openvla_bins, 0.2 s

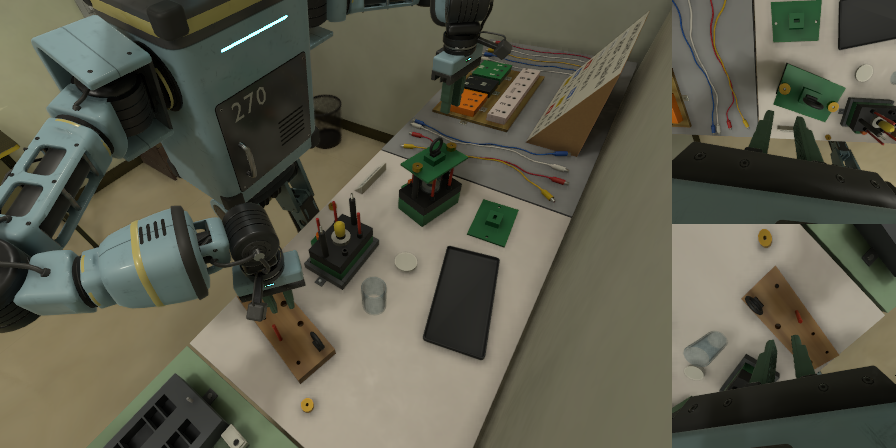R -103 151 667, 10 65 75, -97 25 -8, 22. L 262 -275 803, 10 66 74, -72 56 -40, 29. Base. Camera 731, -10 -65 -75

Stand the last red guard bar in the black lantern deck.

115 147 133 128 128 128 50 128 128 128 128 128 128 67 128 128 128
